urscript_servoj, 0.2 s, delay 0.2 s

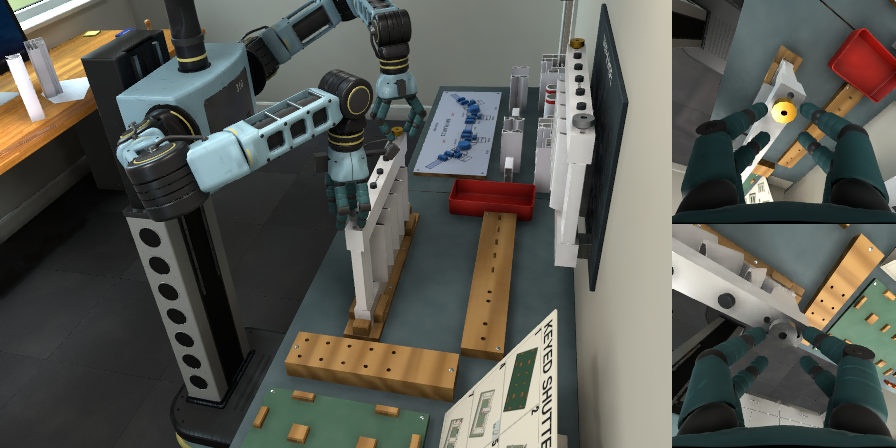R joints 113 53 -98 108 -72 100 -65, 428 -213 256, -7 -4 -100, 52 -86 0, 37, tips 19 -26 131, 19 27 131, -19 26 131, -19 -26 131. L joints 120 41 -107 107 -68 83 92, 448 126 255, 4 -7 -100, 87 50 0, 33, tips 19 24 131, 19 -25 131, -19 -24 131, -19 24 131. Torso joints 655. Base. Camera 733 -1052 834, -30 77 -56, 95 30 -10
servoj([1.9652, 0.9164, -1.7069, 1.8859, -1.2577, 1.7399, -1.1420]) # right
rq_move(171) # right
set_thumb([0.019, -0.026, 0.131]) # right
set_index([0.019, 0.027, 0.131]) # right
set_middle([-0.019, 0.026, 0.131]) # right
set_ring([-0.019, -0.026, 0.131]) # right
servoj([2.1016, 0.7213, -1.8641, 1.8619, -1.1810, 1.4447, 1.5971]) # left
rq_move(181) # left
set_thumb([0.019, 0.024, 0.131]) # left
set_index([0.019, -0.025, 0.131]) # left
set_middle([-0.019, -0.024, 0.131]) # left
set_ring([-0.019, 0.024, 0.131]) # left
set_torso([0.655])
set_base([0.000, 0.000, 0.0000])

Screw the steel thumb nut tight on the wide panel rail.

servoj([1.9302, 0.9190, -1.6653, 1.8842, -1.3585, 1.7466, -2.2706]) # right
servoj([2.2140, 0.6939, -1.9963, 1.8667, -1.1805, 1.4102, 2.6868]) # left
rq_move(180) # left
set_ring([-0.019, 0.024, 0.130]) # left
set_base([0.000, 0.000, 0.0001])
